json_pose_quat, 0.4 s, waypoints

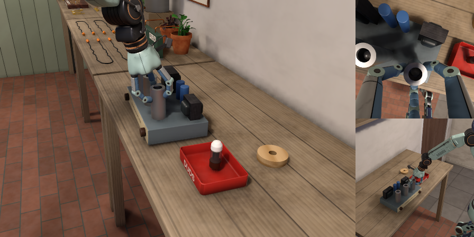R 499 191 131, 34 5 -94, -26 -95 -15, 36, tips 0 -27 145, 25 13 145, -21 11 145. Base. Camera 206 -589 502, 37 80 -47, 91 -41 2
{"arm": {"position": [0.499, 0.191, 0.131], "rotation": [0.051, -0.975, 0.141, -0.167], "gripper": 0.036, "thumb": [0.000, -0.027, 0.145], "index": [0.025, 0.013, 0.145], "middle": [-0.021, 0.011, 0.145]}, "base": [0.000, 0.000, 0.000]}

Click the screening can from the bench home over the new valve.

{"arm": {"position": [0.498, 0.192, 0.117], "gripper": 0.021, "thumb": [0.000, 0.010, 0.123], "index": [-0.020, -0.011, 0.109], "middle": [0.020, -0.012, 0.109]}}
